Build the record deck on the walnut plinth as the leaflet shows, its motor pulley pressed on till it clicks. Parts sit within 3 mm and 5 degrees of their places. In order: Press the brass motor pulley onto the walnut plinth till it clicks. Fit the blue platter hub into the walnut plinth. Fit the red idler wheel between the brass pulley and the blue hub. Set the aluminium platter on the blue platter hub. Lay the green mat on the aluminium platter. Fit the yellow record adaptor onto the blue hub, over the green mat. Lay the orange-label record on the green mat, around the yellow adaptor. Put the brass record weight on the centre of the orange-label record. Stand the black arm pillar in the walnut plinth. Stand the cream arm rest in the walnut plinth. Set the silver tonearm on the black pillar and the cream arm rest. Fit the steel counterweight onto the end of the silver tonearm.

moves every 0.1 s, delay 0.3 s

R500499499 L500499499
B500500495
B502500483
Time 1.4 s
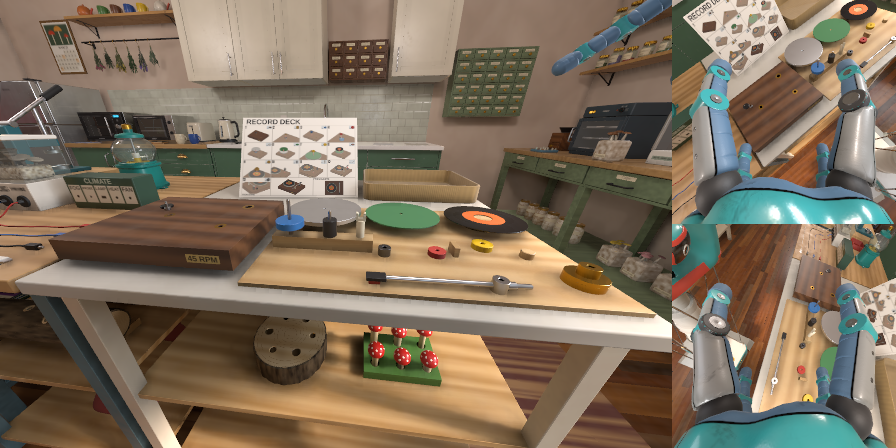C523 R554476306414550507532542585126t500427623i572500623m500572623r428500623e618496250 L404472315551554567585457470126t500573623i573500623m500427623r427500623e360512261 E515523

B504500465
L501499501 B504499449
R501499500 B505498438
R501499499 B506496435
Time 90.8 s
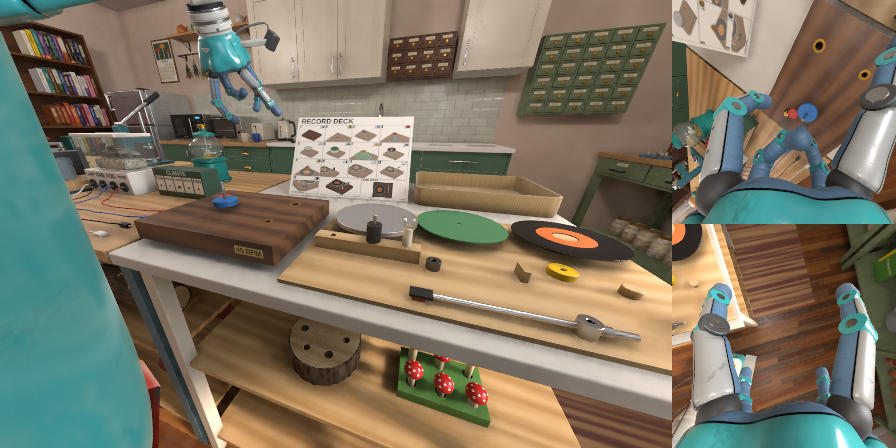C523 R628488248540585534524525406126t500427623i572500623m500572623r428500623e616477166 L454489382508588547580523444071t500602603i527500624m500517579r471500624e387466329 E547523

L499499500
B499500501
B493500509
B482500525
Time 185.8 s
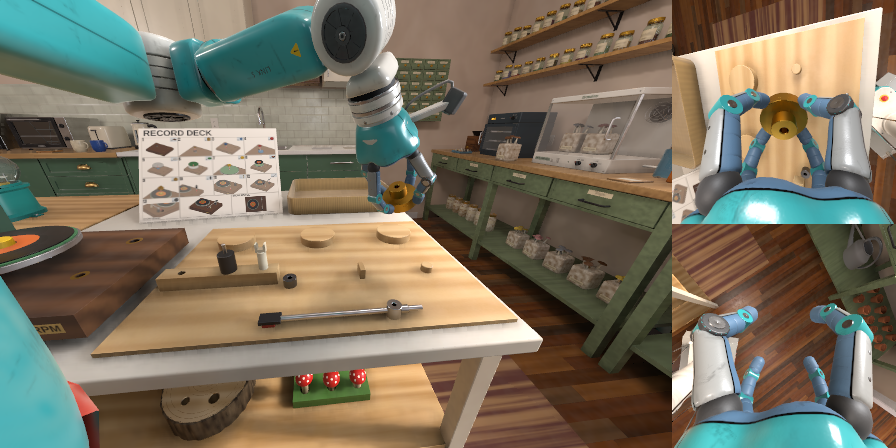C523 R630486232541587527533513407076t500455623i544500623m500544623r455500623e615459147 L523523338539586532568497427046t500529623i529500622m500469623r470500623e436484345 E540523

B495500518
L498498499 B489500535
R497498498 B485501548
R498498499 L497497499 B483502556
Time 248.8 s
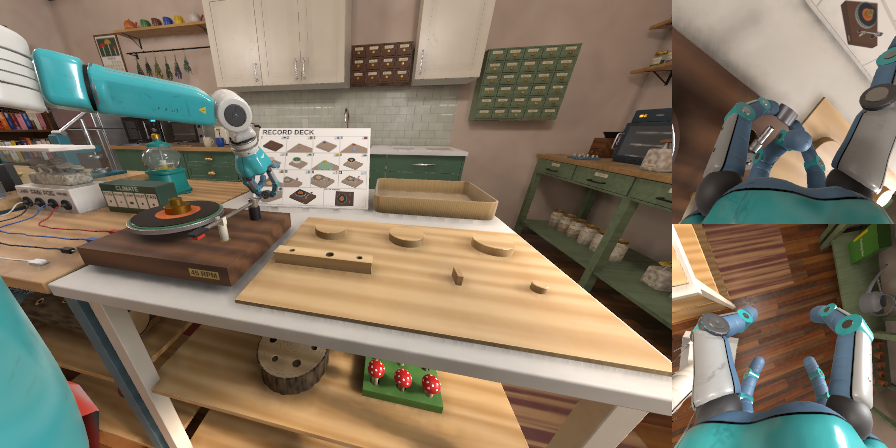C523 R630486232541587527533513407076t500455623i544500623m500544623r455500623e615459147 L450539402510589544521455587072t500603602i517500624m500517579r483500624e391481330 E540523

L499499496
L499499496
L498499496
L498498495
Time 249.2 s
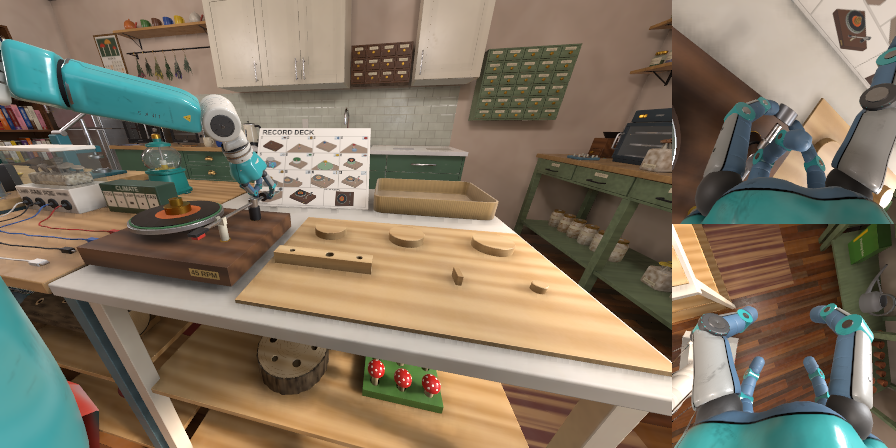C523 R630486232541587527533513407076t500455623i544500623m500544623r455500623e615459147 L449540400513585551521447582072t500603602i517500624m500517579r483500624e388479328 E540523

L499498495
L499498494
L498499494
L498499494
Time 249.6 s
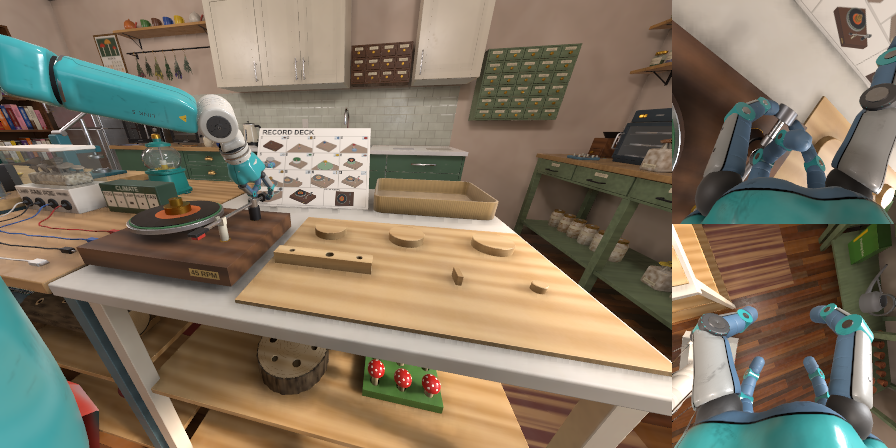C523 R630486232541587527533513407076t500455623i544500623m500544623r455500623e615459147 L449540399513585552521447582072t500603602i517500624m500517579r483500624e387478327 E540523

L498499494
L498498494
L499498494
L499499495
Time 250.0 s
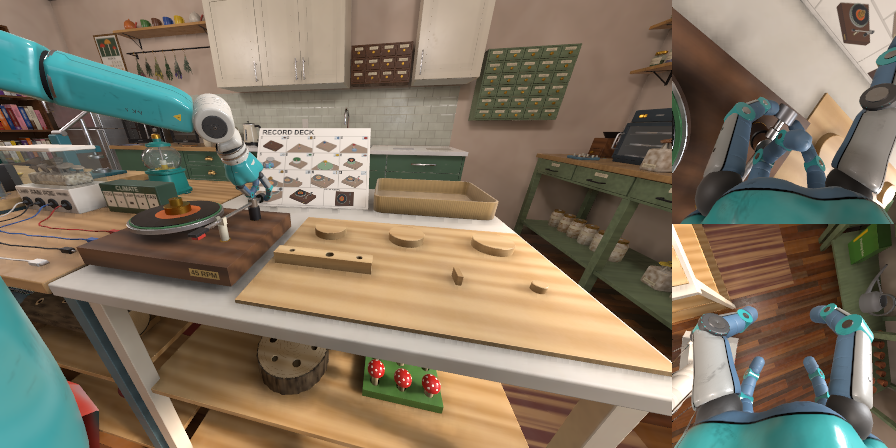C523 R630486232541587527533513407076t500455623i544500623m500544623r455500623e615459147 L448540396513585552521447582072t500603602i517500624m500517579r483500624e386476326 E540523

L499499497
hold
hold
Lt500501499i505500500r495500500
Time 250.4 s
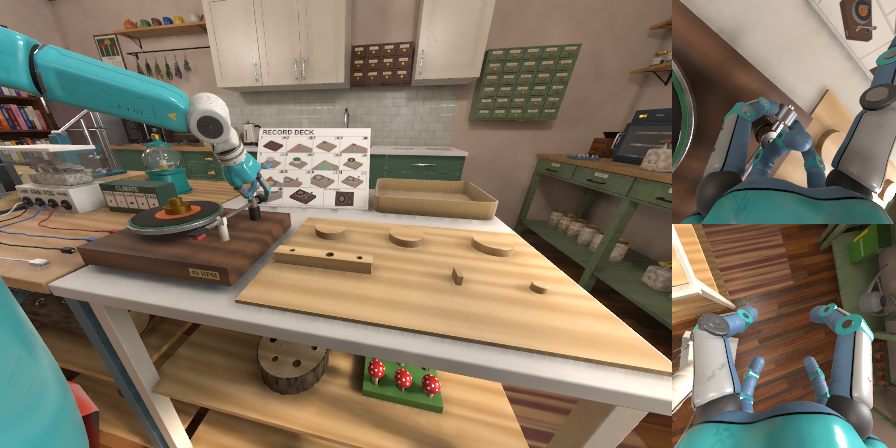C523 R630486232541587527533513407076t500455623i544500623m500544623r455500623e615459147 L448540394513585552521447582072t500603602i517500624m500517579r483500624e385474325 E540523

hold
hold
Lt500499501i505500500r495500500
Lt500499501i503500500r497500500
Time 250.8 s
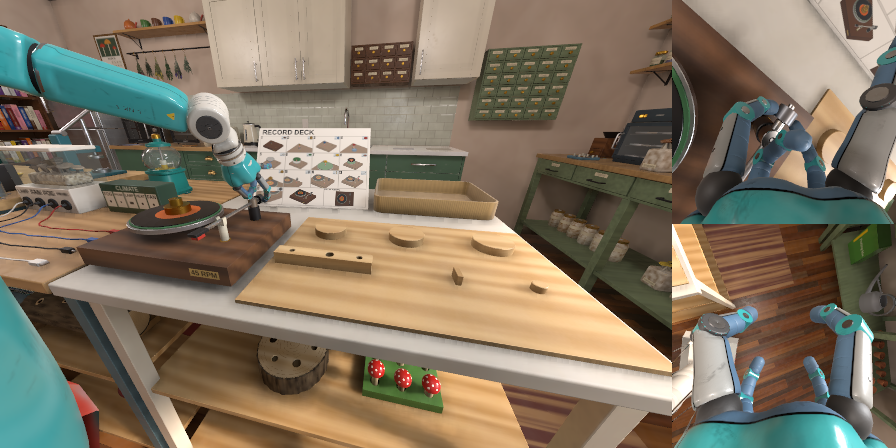C523 R630486232541587527533513407076t500455623i544500623m500544623r455500623e615459147 L448540394513585552521447582073t500603601i519500623m500517579r481500624e385474325 E540523

hold
Lt500501499
hold
hold
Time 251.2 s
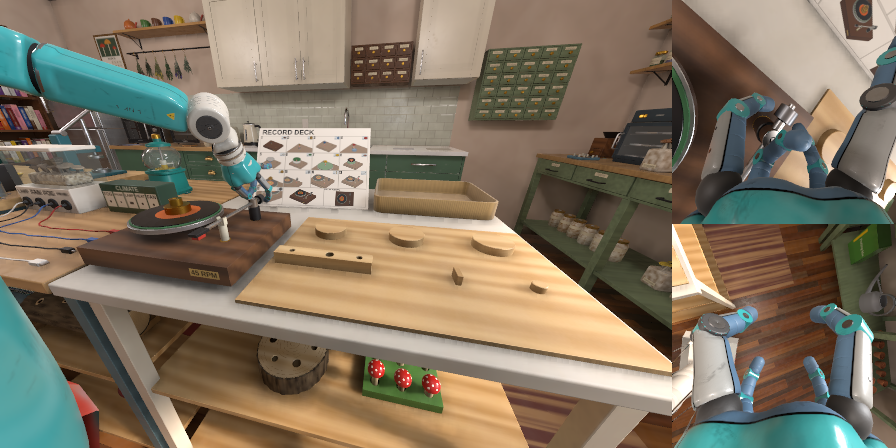C523 R630486232541587527533513407076t500455623i544500623m500544623r455500623e615459147 L448540394513585552521447582072t500602602i523500624m500517579r477500624e385474325 E540523

L499492500t500499500
L499484499t500499501
L499476496500499500500t500501499
L498470491499499501500
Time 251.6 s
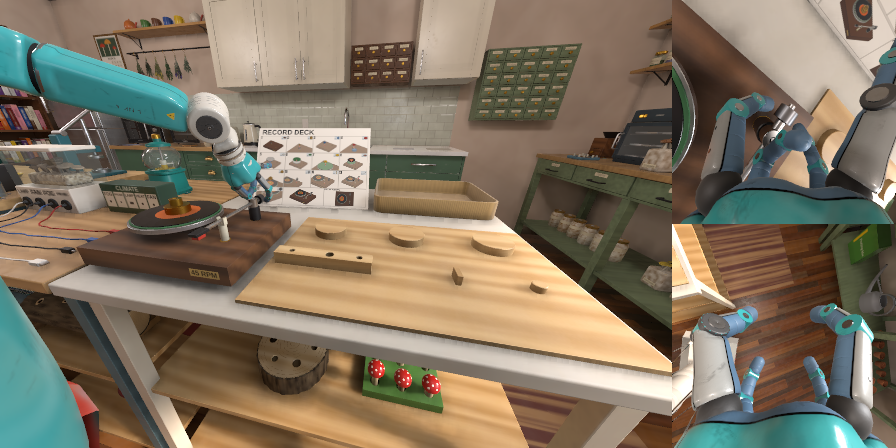C523 R630486232541587527533513407076t500455623i544500623m500544623r455500623e615459147 L448539394513585552521447582072t500602603i524500624m500517579r476500624e385473325 E540523

L497466479498499502500t500502498
L497464468497499504500t500500499
L496465462496499504500t500499500
L496467461496500503500t500501499e511436473
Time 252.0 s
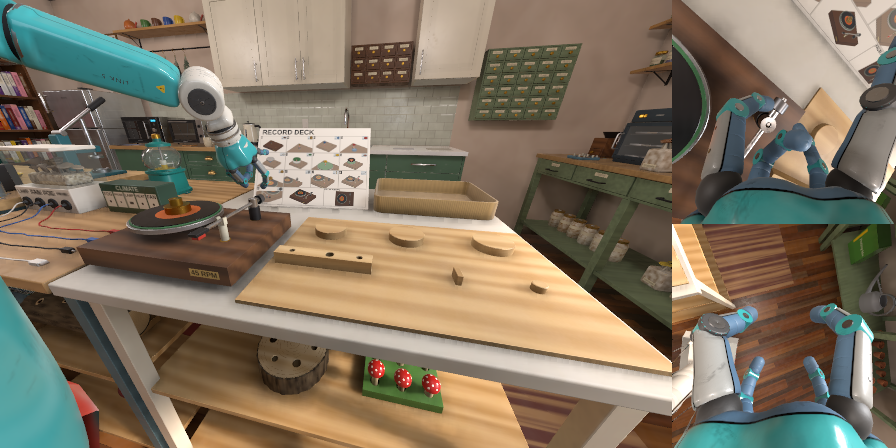C523 R630486232541587527533513407076t500455623i544500623m500544623r455500623e615459147 L448528391512585551521448583072t500603602i524500624m500517579r476500624e385466324 E540523

L496472466496500502500t500503497e510450473
L496477472496499502500t500503497
L497483479t500502498
L499488486498500501500t500503497
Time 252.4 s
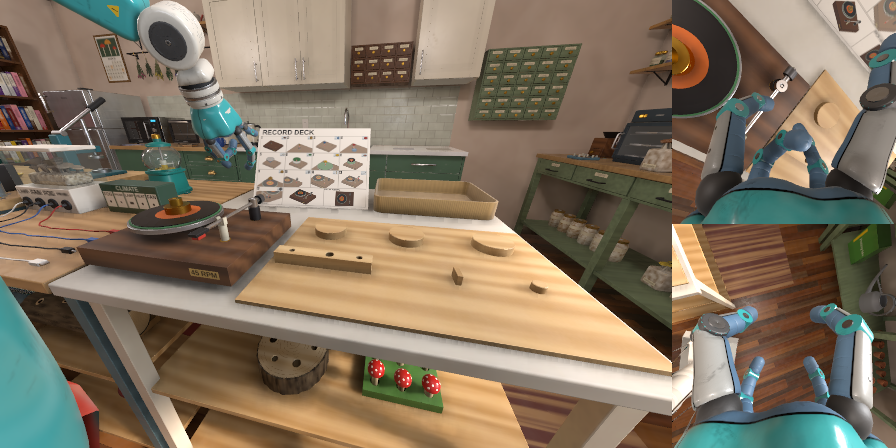C523 R630486232541587527533513407076t500455623i544500623m500544623r455500623e615459148 L446513373507588547523453585071t500601604i524500624m500517579r476500624e388435312 E540523

L499493493
Lt500499500
Lt500499501
Lt500501499
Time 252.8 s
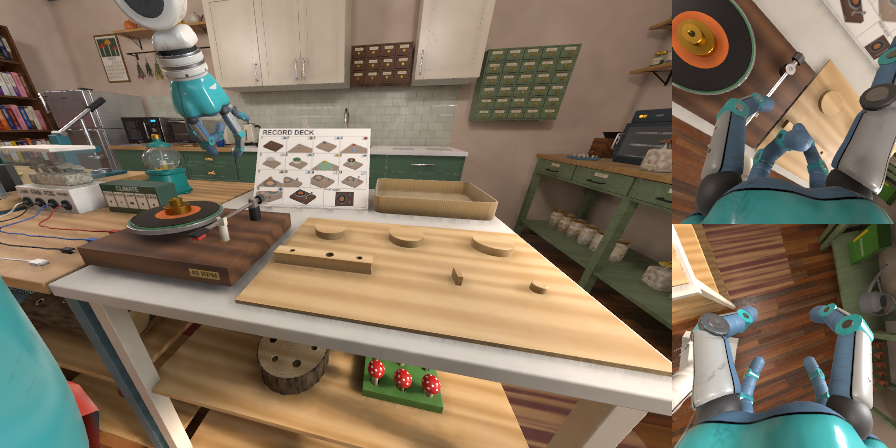C523 R630486232541587527533513407076t500455623i544500623m500544623r455500623e615459148 L445508366505590544523456587073t500603602i524500624m500517579r476500624e389428306 E540523

hold
hold
hold
hold
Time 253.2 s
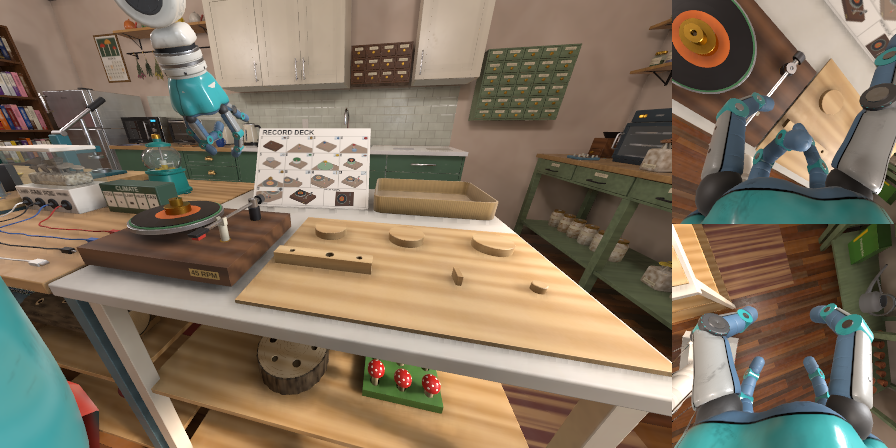C523 R630486232541587527533513407076t500455623i544500623m500544623r455500623e615459147 L445508366505590544523456587072t500602602i524500624m500517579r476500624e389428306 E540523

hold
hold
hold
hold
